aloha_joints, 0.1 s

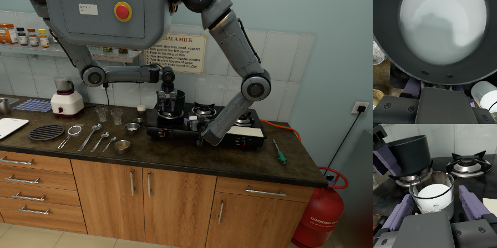R joints -1 45 -77 78 55 15 51, 357 -255 150, 90 37 -21, 38 -92 0, 94. L joints 18 -5 -52 75 -20 -82 72, 414 -97 181, 20 0 -98, 0 -100 0, 44. Torso joints 712. Base. Camera -712 -287 693, 88 6 -47, 10 -99 6
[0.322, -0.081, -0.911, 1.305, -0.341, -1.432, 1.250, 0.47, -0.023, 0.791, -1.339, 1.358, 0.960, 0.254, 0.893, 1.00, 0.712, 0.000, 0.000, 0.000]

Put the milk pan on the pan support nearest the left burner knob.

[0.318, -0.099, -0.880, 1.282, -0.354, -1.439, 1.234, 0.80, -0.025, 0.785, -1.336, 1.347, 0.965, 0.265, 0.899, 0.57, 0.712, 0.000, 0.000, 0.000]
